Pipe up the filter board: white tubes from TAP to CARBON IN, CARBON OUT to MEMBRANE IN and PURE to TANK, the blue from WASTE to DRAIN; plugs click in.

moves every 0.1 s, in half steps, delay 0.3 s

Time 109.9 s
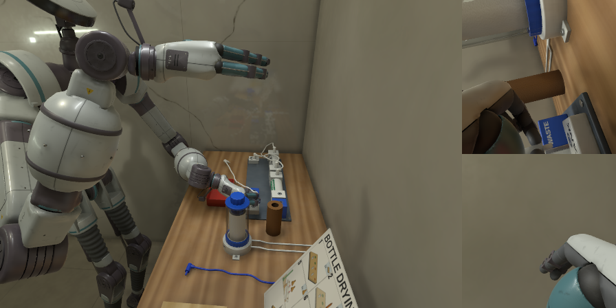C525 R500516400564520574576499435119t521486652i530630654m506630655e389607358 L523660480583537541453509588000t524456634i527429637m509444578e422647586

hold
hold
hold
hold
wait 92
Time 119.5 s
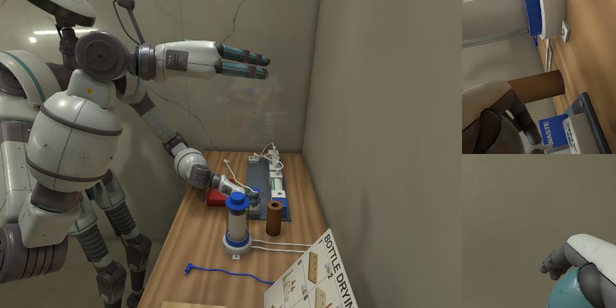C525 R500516400564520574576499435119t521486652i530630654m506630655e389607358 L523660480583537541453509588000t524456634i527429637m509444578e422647586

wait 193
L496504500506500499500e506496503
L494508497510500497500
L492510497512500497500
L492510497510500499500
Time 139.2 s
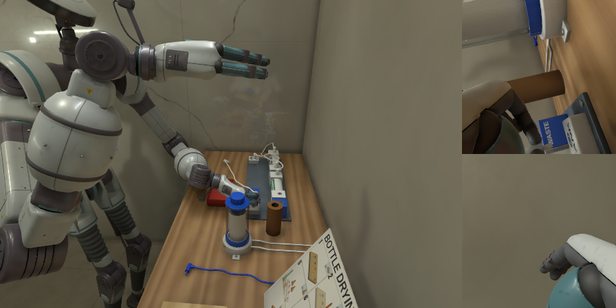C525 R500516400564520574576499435119t521486652i530630654m506630655e389607358 L523660480583537541453509588000t524456634i527429637m509444578e422647586

L496504498506500499500
hold
hold
hold
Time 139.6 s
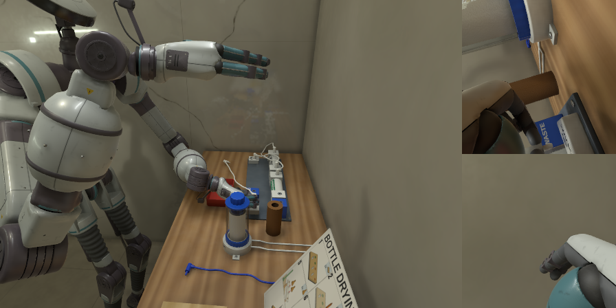C525 R500516400564520574576499435119t521486652i530630654m506630655e389607358 L522662480584533544453502588000t524456634i527429637m509444578e423646585

hold
L498500500
hold
hold
hold
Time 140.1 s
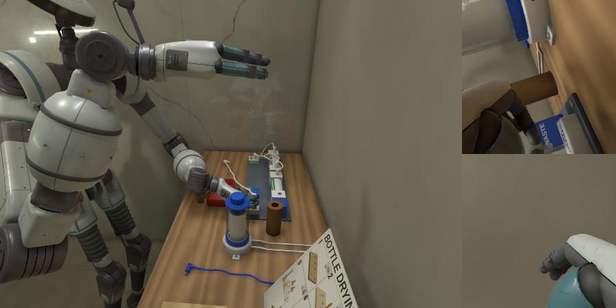C525 R500516400564520574576499435119t521486652i530630654m506630655e389607358 L522662480584532544453502588000t524456634i527429637m509444578e423646585

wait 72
L498504500500500504500
L498508500497500506500
L498508500497500506500
L498510500497500506500
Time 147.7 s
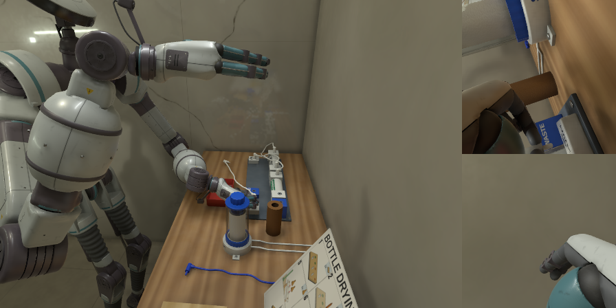C525 R500516400564520574576499435119t521486652i530630654m506630655e389607358 L522662480584532544453502588000t524456634i527429637m509444578e422647585

L500510500
L500512500
L500512500
L500512500
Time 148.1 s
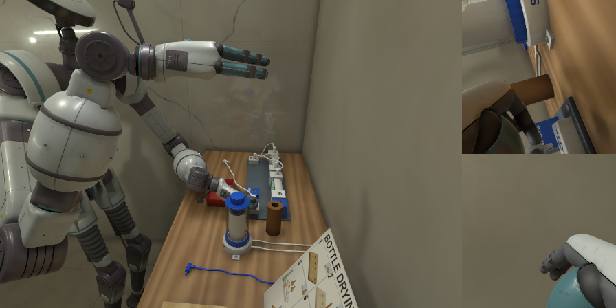C525 R500516400564520574576499435119t521486652i530630654m506630655e389607358 L521664480582536544453502588000t524456634i527429637m509444578e422647585

L500512500
L500510500
L500508500
L500510500t502487494i503514492
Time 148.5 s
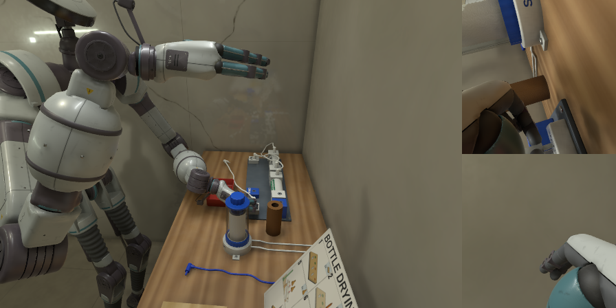C525 R500516400564520574576499435119t521486652i530630654m506630655e389607358 L521666480582537544453502588000t524456634i527429637m509444578e422647585

Lt503485492i504516490
Lt503483491i504518489
Lt503481490i504520488
Lt504479488i505521486
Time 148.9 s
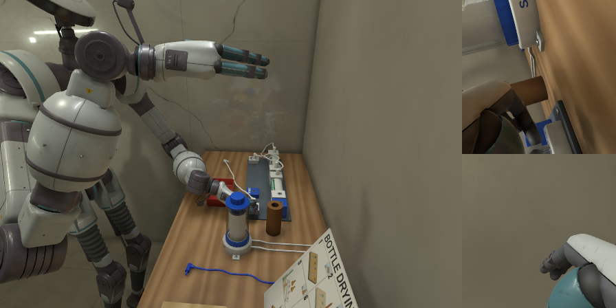C525 R499516400564520574576499435119t521486652i530630654m506630655e389607358 L521667480582536544453502588000t523456634i527429637m509444578e421647584

Lt504478488i505522486
hold
hold
L502504500
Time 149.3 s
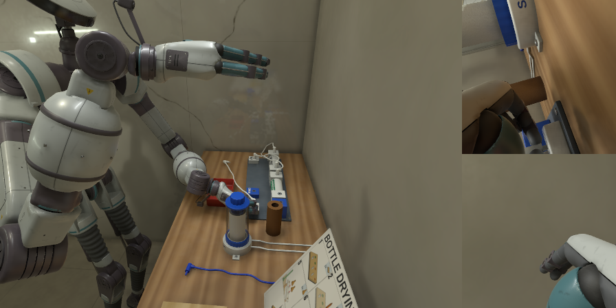C525 R499516400564520574576499435119t521486652i530630654m506630655e389607358 L521668480582537544453502588000t523456634i527429637m509444578e421647584

L502508500
L500510500
L498510500
L500510500
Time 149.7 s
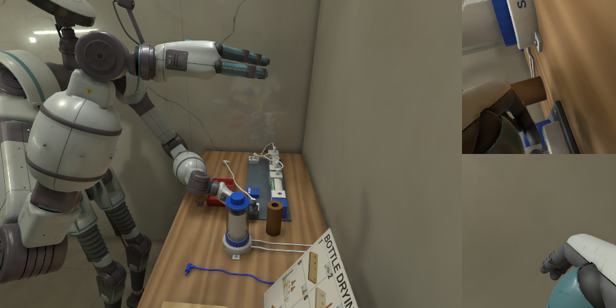C525 R499516400564520574576499435119t521486652i530630654m506630655e389607358 L521668480582536544453502588000t523456634i527429637m509444578e421647584

hold
hold
L500504500m500501500
L498500500t504485491i504515489m500501503
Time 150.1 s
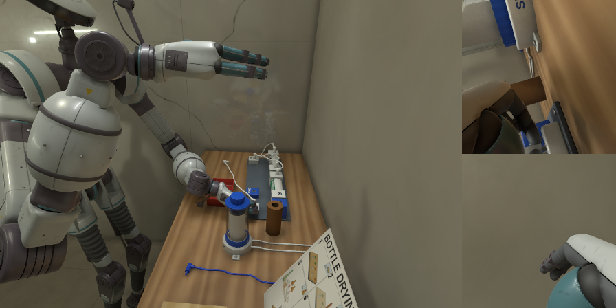C525 R499516400564520574576499435119t521486652i530630654m506630655e389607358 L521668480582536544453502588000t522456634i527429637m509444578e421647584

L489494495t502497497i501502495m500500507
L477488489t501507500i498493498m500501512
L473474491t500508500i492491498m500502510
L488446501t500508500i496491500m500500506e513492506
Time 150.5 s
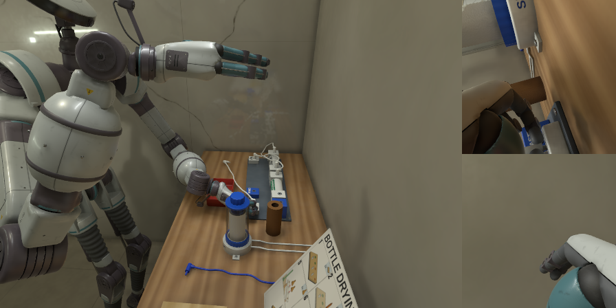C525 R500516400564520574576499435119t521486652i530630654m506630655e389607358 L522667480582536544453502588000t524456634i534429637m509445580e421647584

L502452516t500503500i498496500m500500503e516484516
L507474525e510486521
L509496525e504490521
L508508519i500501500
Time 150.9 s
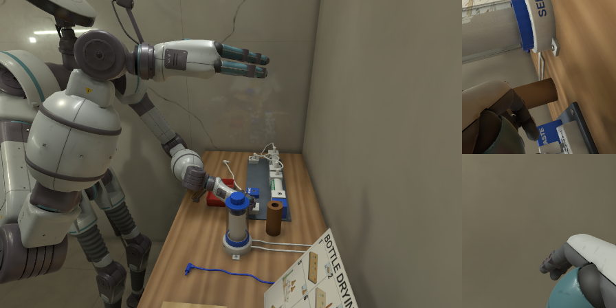C525 R499516400564520574576499435119t521486652i530630654m506630655e390606358 L518660479582536543453502588010t524464633i526420635m509446591e421647584

L505516511
L502518504
L500522500
L500528502
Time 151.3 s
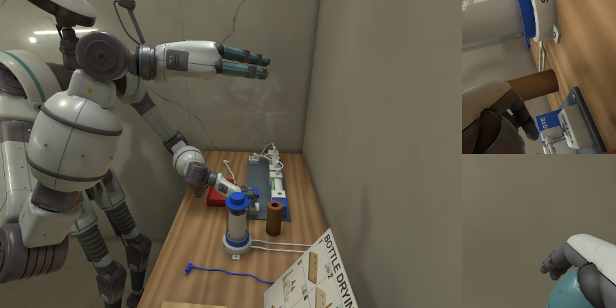C525 R500516400564520574576499435119t521486652i530630654m506630655e389607358 L519660484582537544453502588010t524463633i526420635m509446593e422645589

L500534502
L500538502
Li500501500
L498530500i500501501
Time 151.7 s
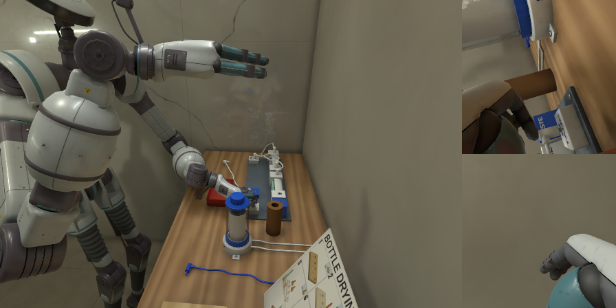C525 R499516400564520574576499435119t521486652i530630654m506630655e389606358 L520662484583536543453503588010t524463633i526420635m509446593e421645589

hold
hold
L500478500504500502500t500502500i500500501
L504428502500498502500i500499500e526488505
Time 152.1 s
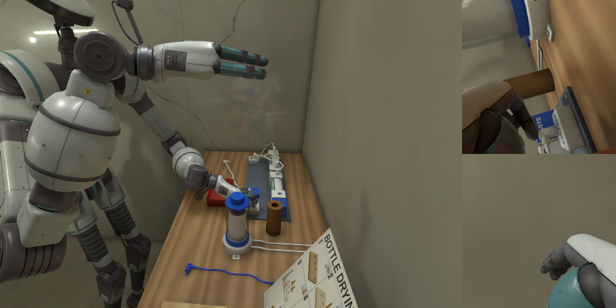C525 R499517400564520574576499435119t521486652i530630654m506630655e389607358 L520662484583536543453504588011t524464633i526419635m509446593e420646589

L519380510498494500500e542480499
L524368519498490502500e550476490
L525378525497488506500e550480482
L529380525497486506500e555480474
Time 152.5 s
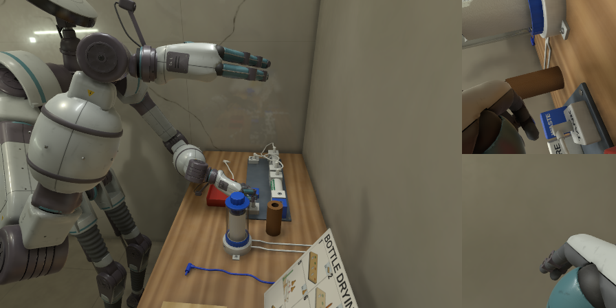C525 R500517400564520574576499435119t521486652i530630654m506630655e389607358 L520653485582537543452505587012t524465633i526419636m509446593e422645590

L535382526495486507500e558480468
L535382528495484507500e561476463
L533384528495484507500e565474459
L533382528495484506500
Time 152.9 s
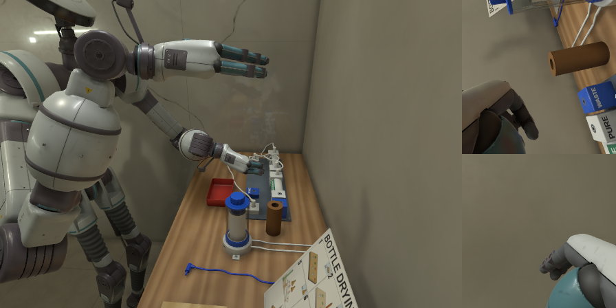C525 R499516400564520574576499435119t521486652i530630654m506630655e389606358 L526627490577541549444505583013t524465633i526418635m509446593e433640587

L533384528495486506500
L533382528495486506500
L533382528493484505500
L533384528493484505500
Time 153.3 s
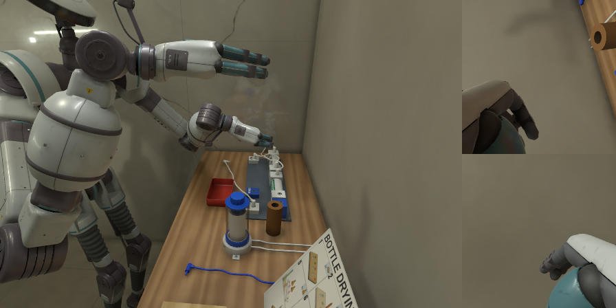C525 R499516400564520574576499435119t521486652i530630654m506630655e389606358 L533602496569547555436505577013t524465633i526418635m509446593e446635579

L533384526495486506500
L531390526495486506500
L526410523496488504500
L520434516496492502500
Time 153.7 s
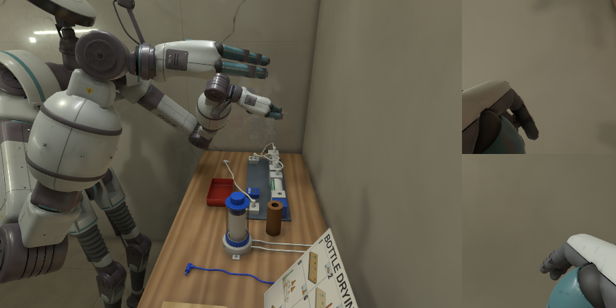C525 R500516400564520574576499435119t521486652i530630654m506630655e389606358 L540577503561552560428505569013t524465633i526418635m509446593e461625568

L511464509
L504486504500498500500
hold
hold
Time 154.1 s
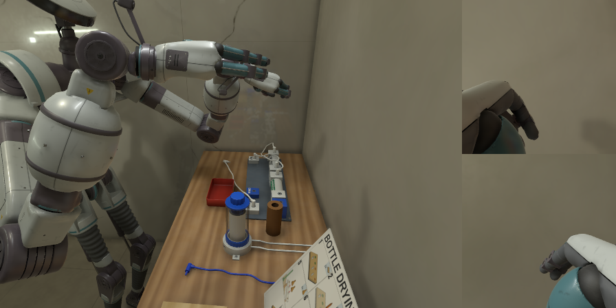C525 R500516400564520574576499435119t521486652i530630654m506630655e389607358 L545560507556555562423506564013t524465633i526418635m509446593e473614560

hold
B499498500
B498494500
B497490500
B497486500
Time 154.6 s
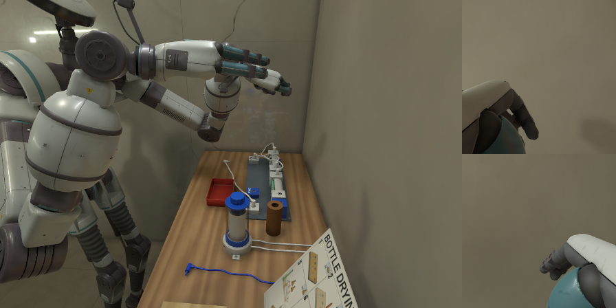C525 R499516400564520574576499435119t521486652i530630654m506630655e389606358 L545559507555555563423505563013t524465633i526418635m509446593e474612560

B495482500
B494477500
B493474500
B492471500
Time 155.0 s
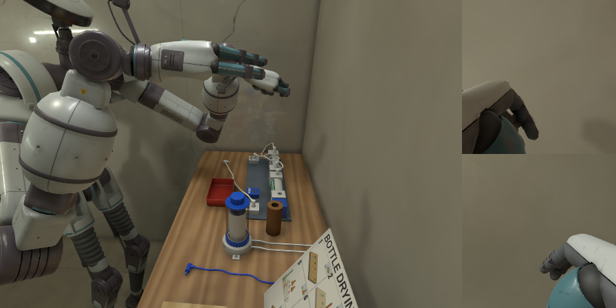C525 R497516398564520574576499435119t521486652i530630654m506630655e387606355 L543559505555555563423505563013t524465633i526418635m509446593e472612557

B492469499
B491466499
B490464500
B490463500
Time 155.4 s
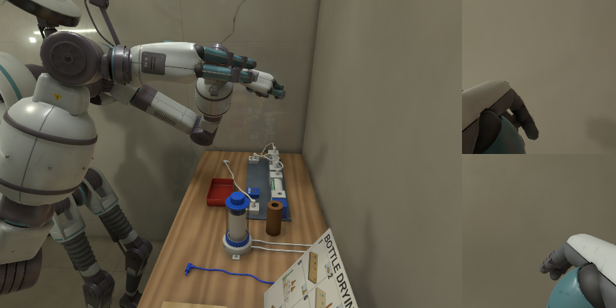C525 R491516389564520574576499435119t521486652i530630654m506630655e380606346 L536559495555555563423505563013t524465633i526418635m509446593e465612548

B490462500
B489461500
B489460500
B489461499
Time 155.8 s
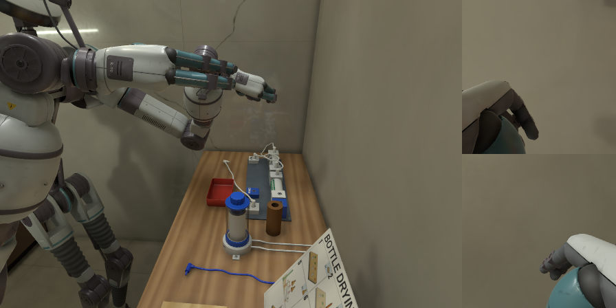C525 R481516376564520574576499435119t521486652i530630654m506630655e371607334 L527559483555555563423505563013t524465633i526418635m509446593e456612535

B490462499
B490463500
B491464500
B491466500
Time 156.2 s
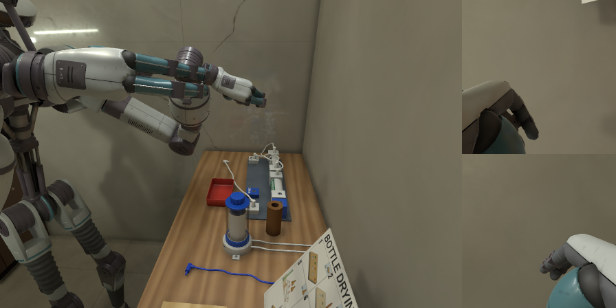C525 R471516362564520574576499435119t521486652i530630654m506630655e360606320 L516559469555555563423505564013t524465633i526418635m509446593e445612521

B492469500
B492472500
B493475500
L502502502 B494479500
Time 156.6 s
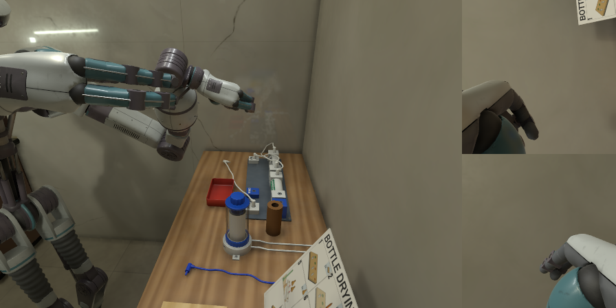C525 R461516349564520574576499435119t521486652i530630654m506630655e351607308 L507559456556555563423505564013t524465633i526418635m509446593e436612509

B495483500
B496486500
B498490500
B499495500
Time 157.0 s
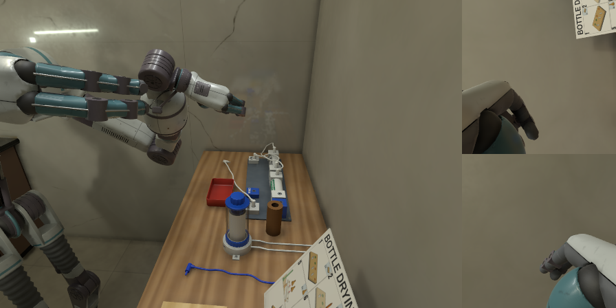C525 R454516340564520574576499435119t521486652i530630654m506630655e344607299 L500559447556555563423505564013t524465633i526418635m509446593e429612500

hold
hold
hold
hold
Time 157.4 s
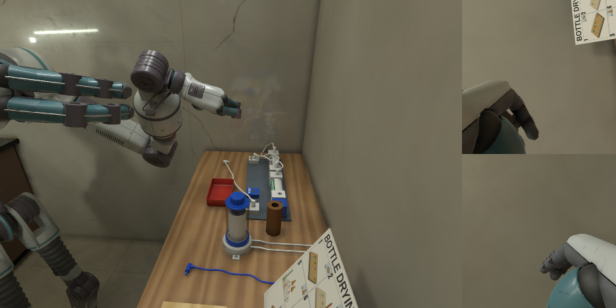C525 R451516336564520574576499435119t521486652i530630654m506630655e341607295 L497559443556555563423505564013t524465633i526418635m509446593e427612496

hold
hold
hold
hold
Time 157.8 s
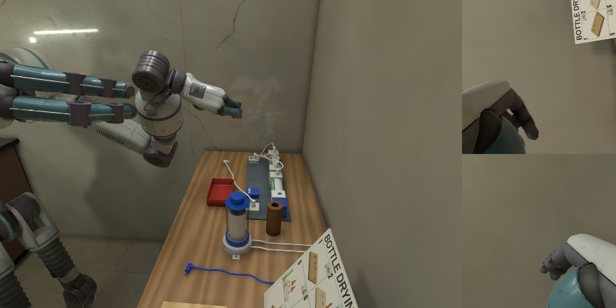C525 R452516337564520574576499435119t521486652i530630654m506630655e342607295 L498559444555555562423505564013t524465633i526418635m509446593e427612496

L499518526494488501500
L498538552486474500500
L498554574480462502500
L498560586478456501500
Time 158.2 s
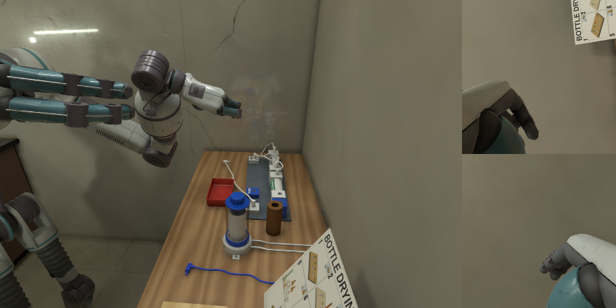C525 R452516337564520574576499435119t521486652i530630654m506630655e341607295 L497559443555555563423505564013t524465633i526418635m509446593e427612496

L497566594476452501500
L497568596476450501500
L497566594475450503500
L497566594475452503500e458542497
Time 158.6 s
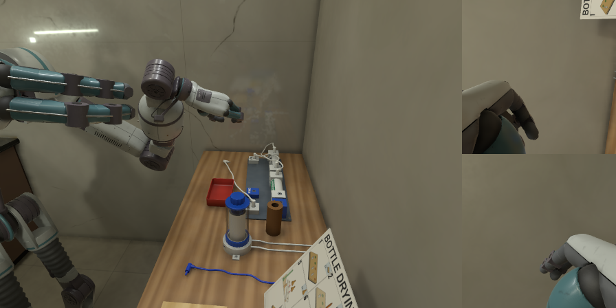C525 R452516337564520574576499435119t521486652i530630654m506630655e341606295 L496570457539564566410512542013t524465633i526418635m509446593e421619500

L497568596476452501500e448558458
L495568598478452500500e445564419
L495570598478452500500e447558395
L493572600478450500500e457542421
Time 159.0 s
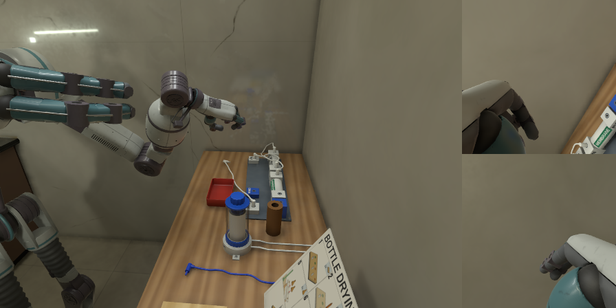C525 R452516337564520574576499435119t521486652i530630654m506630655e341606295 L495584478515577562401514506013t524465633i526418635m509446593e412628503

L492574602480450496500e465528468
L492574606483452494500
L492574608483452490500
L492572606481452488500
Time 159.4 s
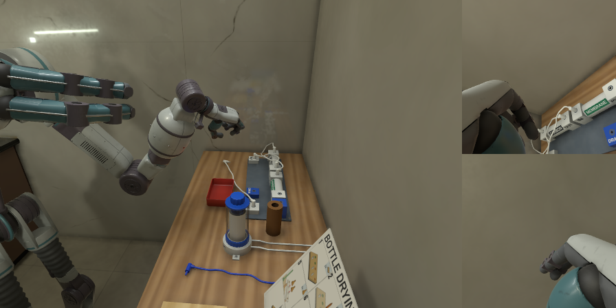C525 R452516336564520574576499435119t521486652i530630654m506630655e342606295 L493599498495588548406512469013t524465633i526418635m509446593e402639485

L490574604483452486500
L490574604486452484500e473516527
L490574604488454483500e471516529
L488574605490454481500e474514515
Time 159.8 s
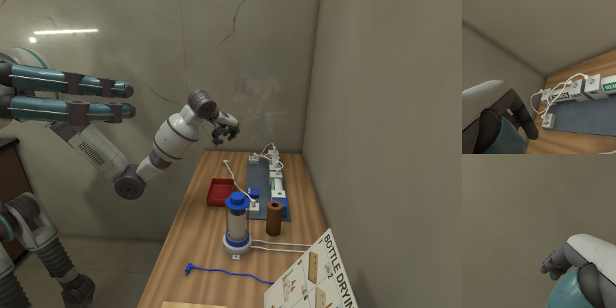C525 R452516337564520574576499435119t521486652i530630654m506630655e342607295 L491615519487594531423510437013t524465633i526418635m509446593e396643485

L488574603490454479500e478512501
L486576601493454477500e480512502
L486574601493454477500e486508502
L486574601493454477500e492504503
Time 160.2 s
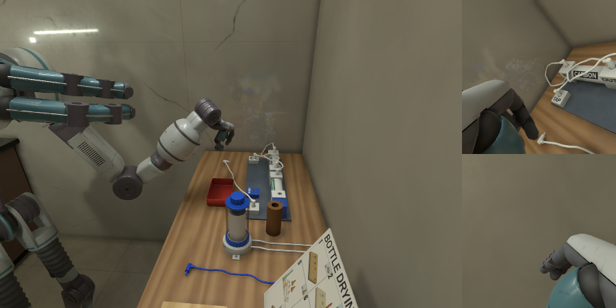C525 R452516337564520574576499435119t521486652i530630654m506630655e341606295 L489630541490598516451509414013t524465633i526418635m509446593e391646489

L488574601493452475500e498500504
L487576599495452477500
L487576597495454477500
L488572589495454477500
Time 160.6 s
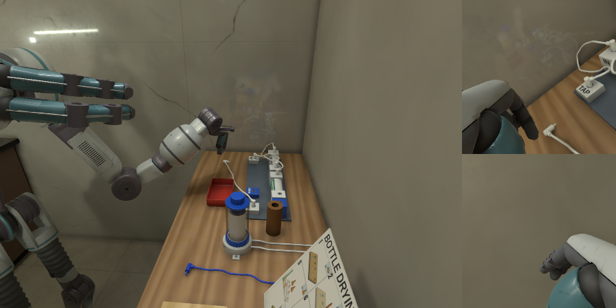C525 R452516336564520574576499435119t521486652i530630654m506630655e341606295 L487646562502600507484508402013t524465633i526418635m509446593e388647490

L491564561499458478500
L496550532502466482500
L499528510503480490500
hold
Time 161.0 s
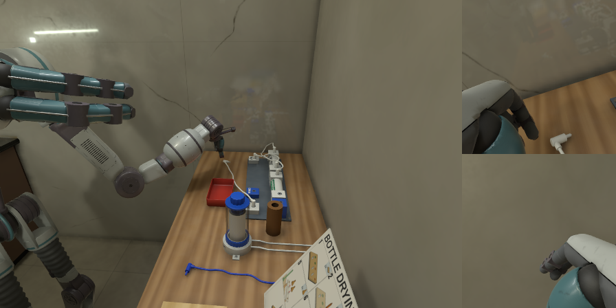C525 R452516337564520574576499435119t521486652i530630654m506630655e341607295 L485662582516599505519501402013t524465633i526418635m509446593e390646491

L500502498
hold
hold
hold
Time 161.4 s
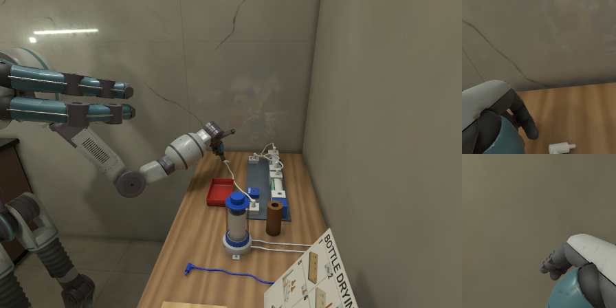C525 R452516337564520574576499435119t521486652i530630654m506630655e341606295 L484668587524597508535500406013t524465633i526418635m509446593e391646490

L517504508500502500500
L530508518500506500500
L536512522500506500500
L530516522500506500500
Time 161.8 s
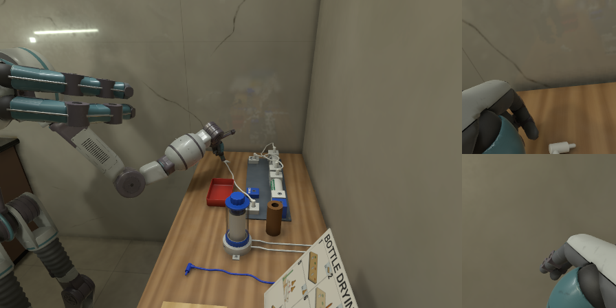C525 R452516337564520574576499435119t521486652i530630654m506630655e341607295 L484668587523597509535500406013t524465633i526418635m509446593e391646490

L519518512
L507518505500502498500
L502520500
L500520500
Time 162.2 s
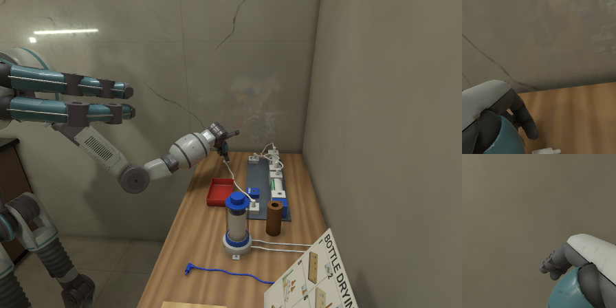C525 R452516337564520574576499435119t521486652i530630654m506630655e341606295 L491671591523597508531500405013t524465633i526418635m509446593e394643494

L500518500
L500520500
L500520500
L500518500
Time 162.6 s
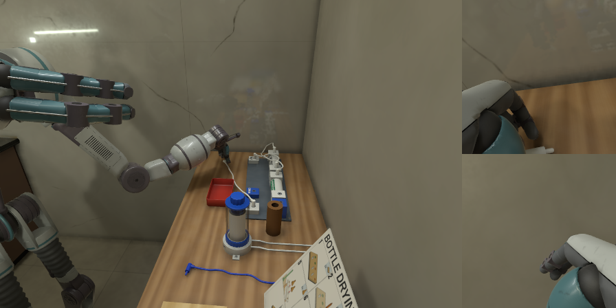C525 R452516337564520574576499435119t521486652i530630654m506630655e341607295 L492675591524597507530500405013t524465633i526418635m509446593e394643495

L500510500
hold
Lt500498500i500502500
L500502500t500495500i501505500
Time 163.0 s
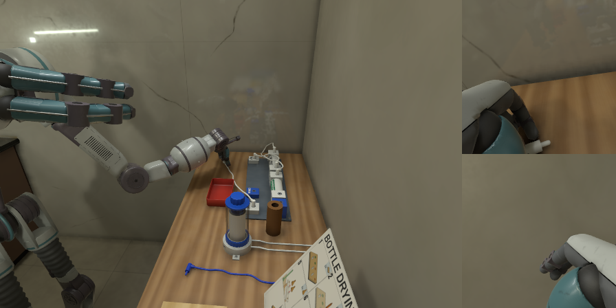C525 R452516337564520574576499435119t521486652i530630654m506630655e341607295 L492679591524597507530500405013t524465633i526418635m509446593e393644495

hold
Li501505500
Li500505500
Li500505500
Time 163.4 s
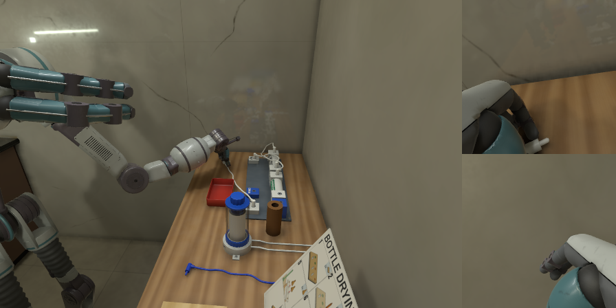C525 R452516337564520574576499435119t521486652i530630654m506630655e341607295 L492679591524597507530500405010t524464633i526420635m509446593e393644495

Lt499498500i500505500
Lt499497500i500501500
Lt500497499i501504498
Lt501489495i502511494m500500497
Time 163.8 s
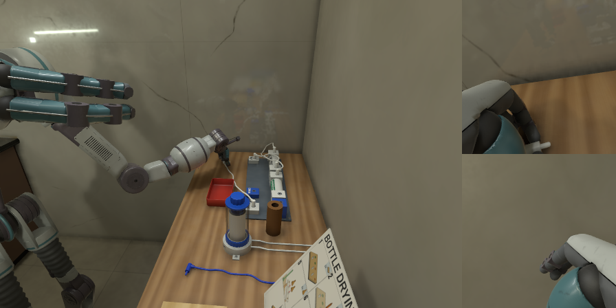C525 R452516337564520574576499435119t521486652i530630654m506630655e341607295 L492679591524597507530500405004t525460633i527426636m509446593e393644495

Lt502483492i504518490m500501496
Lt503481491i504519489
Lt503481491i504519489m500500496
Lm500500496
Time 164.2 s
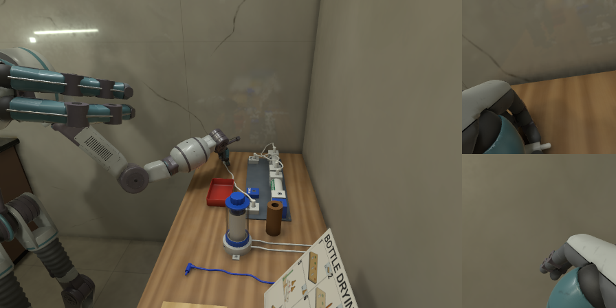C525 R452516337564520574576499435119t521486652i530630654m506630655e341607295 L492679591524597507530500405001t524458633i527429635m509446592e393644495

Lm500500496
Lm500500496
hold
Lm500500496
